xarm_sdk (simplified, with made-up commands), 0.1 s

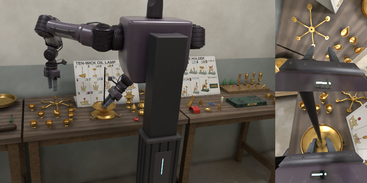R 405 137 845, -1 68 -74, 100 2 0, 33. L 542 423 925, 0 0 -100, -91 -41 0, 48. Base. Camera -1140 498 1536, 88 -32 -35, -32 -94 6
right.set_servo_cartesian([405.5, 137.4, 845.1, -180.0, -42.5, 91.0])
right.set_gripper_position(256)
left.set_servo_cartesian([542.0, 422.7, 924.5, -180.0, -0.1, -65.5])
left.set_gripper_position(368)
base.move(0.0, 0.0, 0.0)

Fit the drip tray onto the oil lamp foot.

right.set_servo_cartesian([405.7, 137.0, 844.3, -180.0, -42.5, 90.9])
right.set_gripper_position(334)
left.set_servo_cartesian([542.3, 422.7, 924.3, -180.0, -0.1, -65.5])
base.move(0.1, 0.1, 0.0)
